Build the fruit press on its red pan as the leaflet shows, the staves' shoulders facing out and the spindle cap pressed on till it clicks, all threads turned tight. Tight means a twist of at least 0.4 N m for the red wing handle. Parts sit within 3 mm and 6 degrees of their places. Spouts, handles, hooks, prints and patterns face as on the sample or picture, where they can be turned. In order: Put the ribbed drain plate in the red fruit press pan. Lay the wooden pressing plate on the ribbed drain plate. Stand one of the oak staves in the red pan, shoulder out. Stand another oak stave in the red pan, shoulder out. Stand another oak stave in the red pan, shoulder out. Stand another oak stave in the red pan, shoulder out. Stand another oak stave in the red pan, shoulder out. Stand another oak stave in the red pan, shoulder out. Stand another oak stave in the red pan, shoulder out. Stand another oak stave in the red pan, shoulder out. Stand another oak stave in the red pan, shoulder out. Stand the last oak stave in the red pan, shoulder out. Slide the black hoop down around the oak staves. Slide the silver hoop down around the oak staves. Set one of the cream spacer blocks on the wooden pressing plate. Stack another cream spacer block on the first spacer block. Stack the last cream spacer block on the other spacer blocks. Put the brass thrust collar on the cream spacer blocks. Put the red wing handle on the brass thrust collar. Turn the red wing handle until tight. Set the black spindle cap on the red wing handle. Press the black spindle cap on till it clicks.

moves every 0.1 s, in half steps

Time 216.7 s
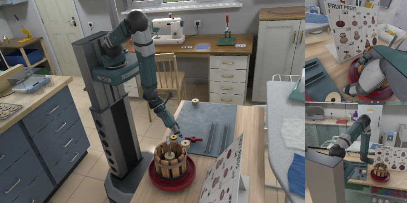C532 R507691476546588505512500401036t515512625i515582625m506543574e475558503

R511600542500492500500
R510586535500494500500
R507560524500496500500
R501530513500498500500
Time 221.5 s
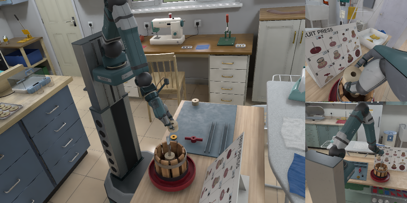C532 R498658450547588498494501400025t515519624i515573625m506544563e454533513

R463496452500512500500
R469514460499508501500
R480514477499504501500
hold
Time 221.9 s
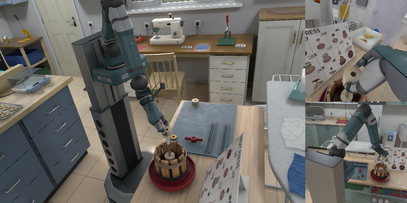C532 R492659442546588494488500401025t515519624i515573625m506544563e452535510

hold
hold
R500508500499498501500
R500516500497496503500
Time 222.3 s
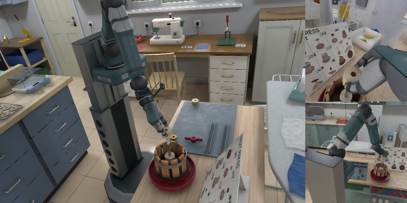C532 R492659442546589494488500401025t515519624i515573625m506544563e452535509

R500520500
R500522500499498501500
R500538500
R500556500
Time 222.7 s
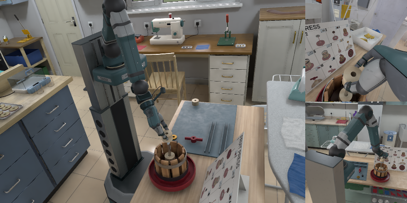C532 R492665442545589494490498401025t515519624i515573625m506544563e454539506

R500572500
R500580500
R499580501
R499572501
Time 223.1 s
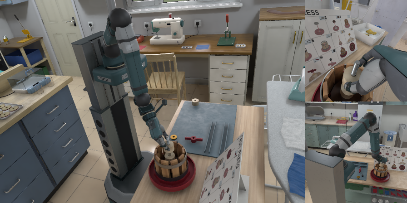C532 R492682442545589494490499401025t515519624i515573625m506544563e458552496

R497552500
R499530499
R500512500
R499504501
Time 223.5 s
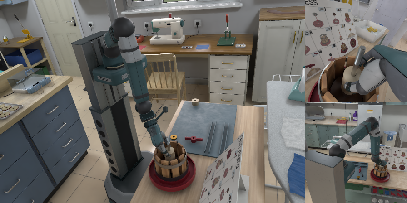C532 R492689442545589494490498401025t515519624i515573625m506544563e460559493

hold
hold
R500500500
hold
hold
hold
R500500500
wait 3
Rt500515497m500501499
Rt500507499i501493499
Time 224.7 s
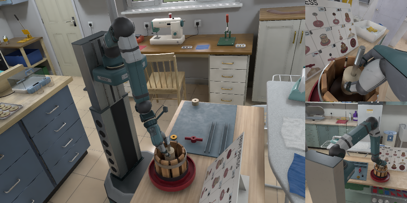C532 R492689442545589494490498401025t516519624i515573625m506545563e460559493

Rt500499500i500501500m500499500
Rt500498500i500502500m500499501
Rt500496500i500504500
hold
hold
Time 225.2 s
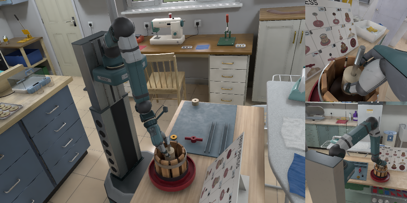C532 R492689442545589494490498401031t516515624i515577625m506544563e460559493

Ri500502500m500499505
Rm500499507
Rm500499507
Rm500500506
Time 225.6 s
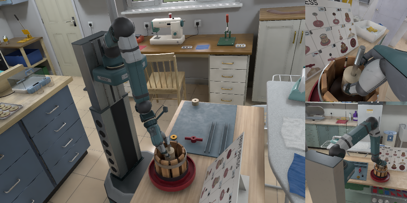C532 R492689442545589494490498401032t516515624i515579625m506543571e460559493

Rt499500500
hold
Rt500499500i500501500
R500486500t500497500i500503500m500500501
R500464500
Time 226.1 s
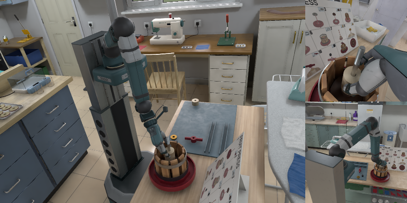C532 R492688442545589494490498401033t515514624i515580625m506543574e459558493

R499440501
R499424501
R503422503
R508428506500498500500
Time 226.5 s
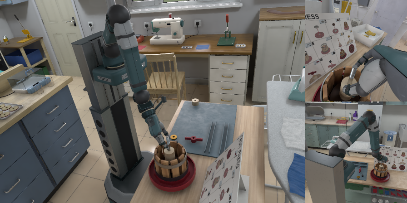C532 R492674442545589494490498401036t515512624i515582625m506543574e456545501

R527450519500494500500
R551476537500488500500
R573500554500482500500
R587516568500478500500
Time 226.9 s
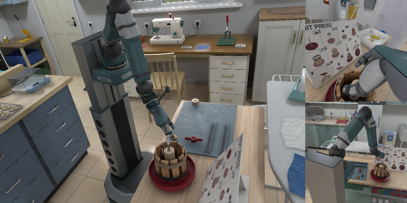C532 R501667450546589497498498400036t515512624i515582625m506543574e459540507

R592526581500474500500
R589532590500474500500
R584534594501474499500
R583536598501474499500
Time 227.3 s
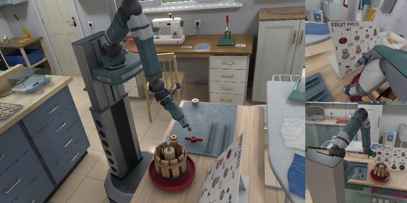C532 R519673468545589506517498402036t515512624i515582625m506543574e471544511

R577536604501474499500
R572534606501472499500
R564534611501472499500
R559536613501472499500
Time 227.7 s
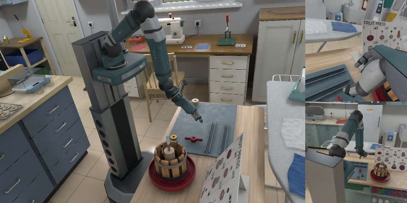C532 R534681490543589516536499407036t515512624i515582625m506543574e484550518

R553536616501472499500
R549536620501472499500
R542536622501472499500
R535536623501472499500
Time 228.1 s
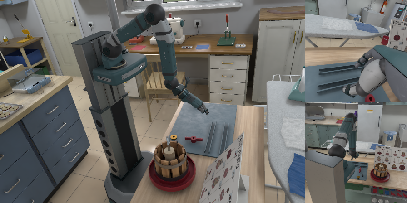C532 R544689515539589524555499416036t515512624i515582625m506543574e495557529

R526536623501472499500
R521538626501472501500
R512538626501472501500
R506536626501472499500
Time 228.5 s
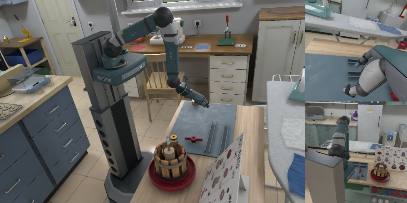C532 R547697541533589532571500430036t515512624i515582625m506543574e504564543

R501536626501472499500
R494538627503472500500
R485538624501472501500
R480536619500472500500
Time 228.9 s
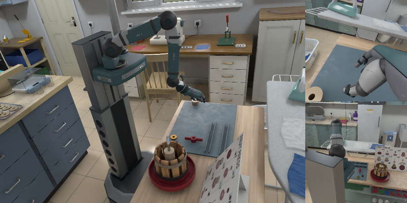C532 R546705568525589539584500446036t515512624i515582625m506543574e509572560

R478530600501476499500
R481522575501482499500
R487512544501490501500
R494504520
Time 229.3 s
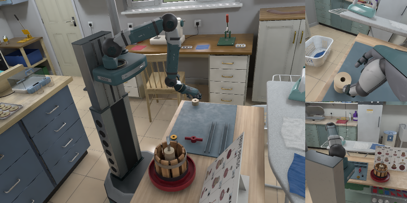C532 R542710584520588542591500458036t515512624i515582625m506543574e510577571

hold
hold
R501502501
R504514510500498500500
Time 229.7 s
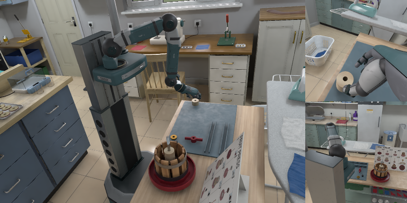C532 R542711585519588543591500458036t515512624i515582625m506543574e510578572

R507528518499496499500
R508534520499494499500
R507532516
R503526508
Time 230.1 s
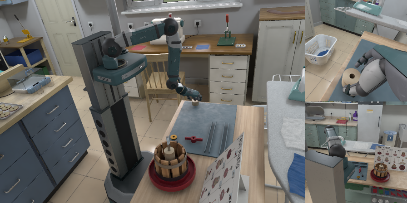C532 R543718589518588543592500461036t515512624i515582625m506543574e511584575

R500520503500500500500
hold
R500502500
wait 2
Rt500506500i500495500
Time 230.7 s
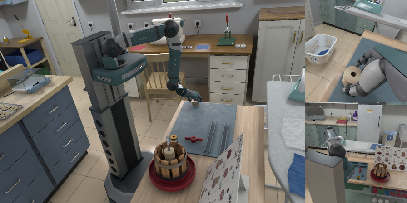C532 R543720589518588543592500462036t515512624i515582625m506543574e512587575

hold
Ri500495500
Rt500504500i500495500
Rt500501500i500498500
Rt501507499i501493499m500500498
Rt501513498i501487498m500500497
Rt501515497i502485497m500500497
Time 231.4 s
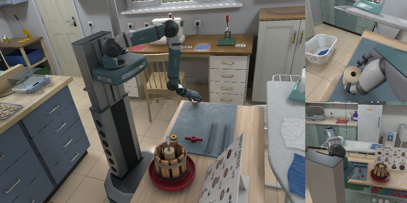C532 R543720589518588543592500462027t515518624i515576625m506543573e512587575

Rt501516497i502484497m500500497
R500500500t501516497m500500497
Rm500500497
Rm500500497
hold
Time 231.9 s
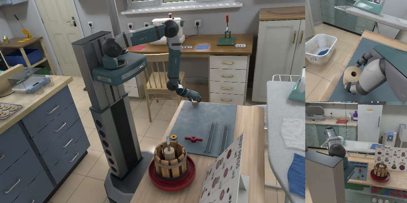C532 R543720589518588543592500462026t515519624i516575625m506543568e512587575

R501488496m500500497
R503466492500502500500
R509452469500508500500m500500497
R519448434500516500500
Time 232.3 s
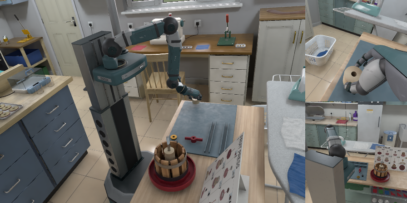C532 R544714586519588543591500459026t515519624i516575625m506543565e511581573

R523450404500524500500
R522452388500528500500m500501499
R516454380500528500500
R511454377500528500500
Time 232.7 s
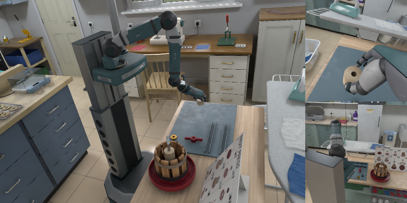C532 R549703564527588539582500443019t516523623i516570624m506544563e509570557

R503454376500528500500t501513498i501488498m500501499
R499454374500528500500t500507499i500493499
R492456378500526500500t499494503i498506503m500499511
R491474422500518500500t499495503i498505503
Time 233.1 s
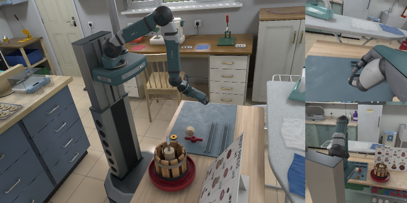C532 R550694538534588532568500427002t516535622i517559623m506544565e502561542

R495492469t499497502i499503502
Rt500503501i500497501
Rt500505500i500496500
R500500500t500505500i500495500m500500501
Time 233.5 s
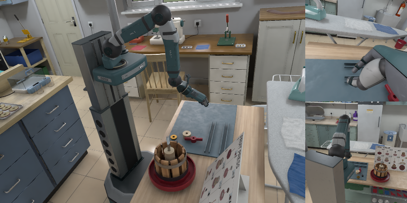C532 R549693534535588531566500425004t515533624i516561626m506543574e501560540

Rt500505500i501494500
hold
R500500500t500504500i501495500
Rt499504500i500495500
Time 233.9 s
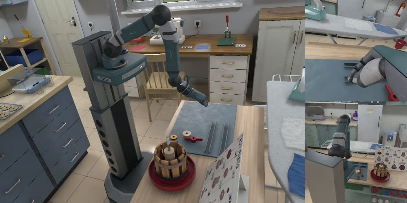C532 R549693534535588531566500425000t516538624i517555626m506543574e501560540

R496502496496496501500t500490500i499507500
R486510489483488503500t500477500i499524499
R475520477470476504500t500474500i499528500
R466528466456466507500
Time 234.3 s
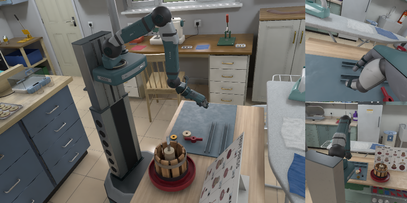C532 R546695531531592524573493432023t515521625i516573626m506543574e501562538

R459534459446460511500
R454536456443458514500
R452534454443460514500
R454532453442460515500t500499500
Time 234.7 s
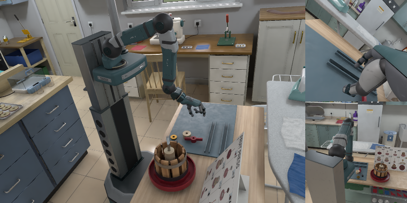C532 R537702521520598492590478463036t515512624i515582626m506543574e502569531

R454530453442460518500
R455528455441462519500
R455524455441464519500
R455522455442464521500
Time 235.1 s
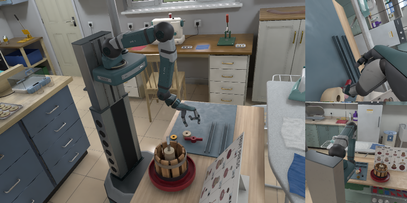C532 R527708510515588455598483499036t515511624i515582626m506543574e502577524

R459520459446468522500
R468514467456476518500
R477508477470484513500
R487504490486492506500
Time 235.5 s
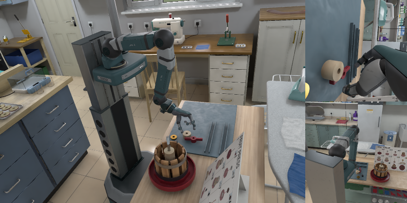C532 R520711502515572432598499521036t515511624i515582626m506543574e501584519

R496500496496498501500
hold
hold
R496514510500498500500
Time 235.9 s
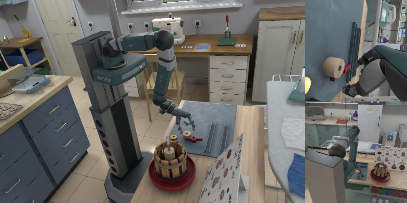C532 R520711502516571431598500522036t515511624i515582626m506543574e501584519

R493528518500496500500
R493536521
R494534517500498500500
R496528510500498500500
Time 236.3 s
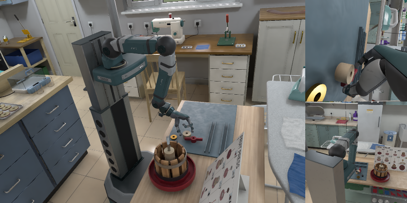C532 R518718506517571431597500525036t515511624i515582626m506543574e503592520

R500520503
R500510503
hold
R500500500
hold
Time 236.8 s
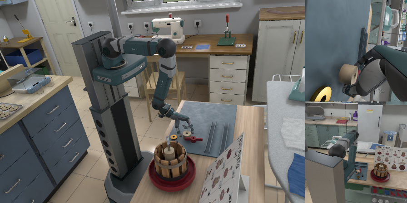C532 R518720506518571431597500525036t515511624i515582626m506543574e503595520

Rt500505500i500496500
hold
Rt500505500i500495500
Rt500504500i500494500
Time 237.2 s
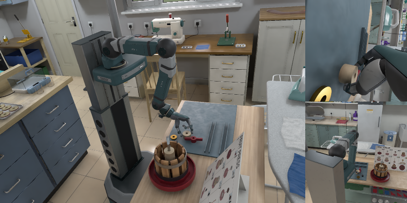C532 R518720506518571431597500525030t515516625i515577626m506543574e503595520

Rt500504500i500494500
Rt500500499i500497499
Rt501506499i501493498m500500499
Rt501513498i501487497m500500497
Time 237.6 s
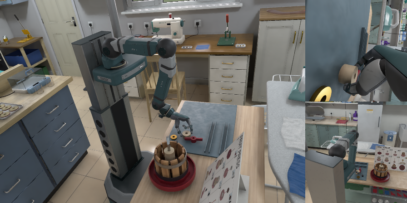C532 R518720506518571431597500525028t515516624i515574625m506543574e503595520

Rt501517497i502485497
Rm500500497
Rt501516497i502484497m500500497
Rt500515498i501484497m500500497
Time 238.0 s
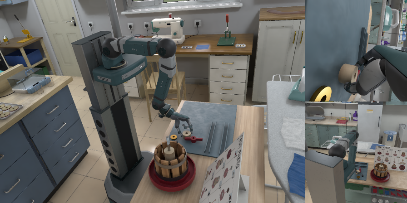C532 R518720506518571431597500525026t516518624i516574625m506543570e503595520

Rm500500497
R500494500m500500497
R500472500
R500446494m500500497
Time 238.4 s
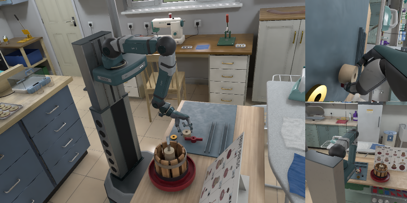C532 R518716506517571431597500525026t515518624i515574625m506544567e503592520

R497424475500506500500
R496410450500512500500
R490408428500518500500m500501498
R485408414500520500500
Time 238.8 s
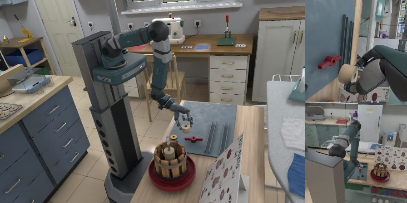C532 R517697494511571430599500515026t515518624i515574625m506544564e496573517

R481410409500522500500
R476410408500522500500
R471412408500522500500
R467412406500522500500
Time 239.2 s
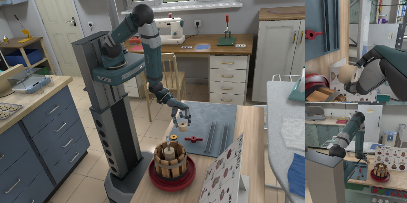C532 R511678475499571430600500499027t515518624i515574625m506545563e481552513

R461412409500522500500
R457414411499520501500
R452416412499520501500
R450424415500520500500
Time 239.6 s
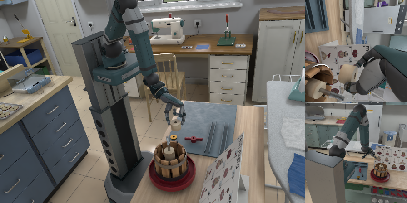C532 R502660456488571430599500484027t515518624i515574625m506545563e465537515

R454450428500518500500
R459478439500514500500
R466506452499512499500
R472524463499510499500
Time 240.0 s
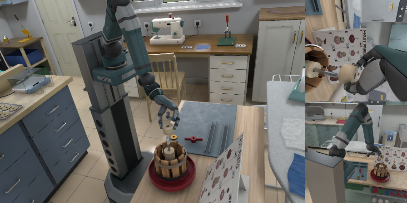C532 R494657445482571432596500474027t515518624i515574625m506545563e458534514

R482520479
hold
hold
hold
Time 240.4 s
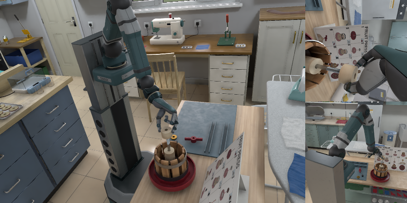C532 R493659443481571432596500472027t515518624i515574625m506545563e458536511

R500508500500498503500
R503516500
R503520500500498503500
R501524501
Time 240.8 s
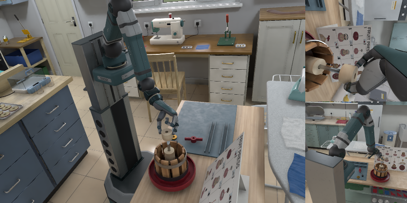C532 R493662443480570432596502473027t515518624i515574625m506545563e459538509

R500542500
R500560500
R500572500
R500570500
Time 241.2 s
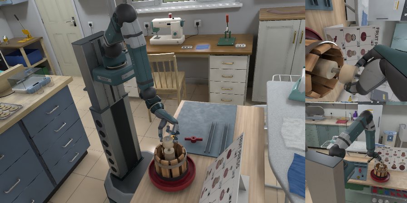C532 R493673443480570432596502473026t515518624i515574625m506545563e463547503

R499556501
R500534500
R501514501
hold
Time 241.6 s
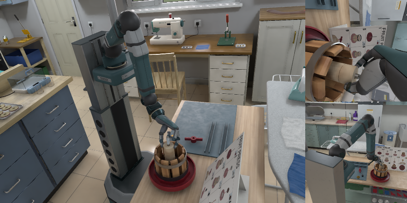C532 R493682443480570432596501473026t515518624i515574625m506545563e466555499

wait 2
R500500500t500514498i502487498
Rt500505500i501498501m500500501
Rt500490502i500515502m500499505
Rt500478501i500524500m500499509
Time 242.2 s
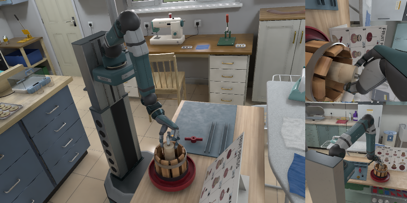C532 R493682443480570432596501473035t515513626i515582627m506544566e466555499

Rt500476499i500527497m500499509
Rt501482498i500518497m500500506
Rt500488497
hold
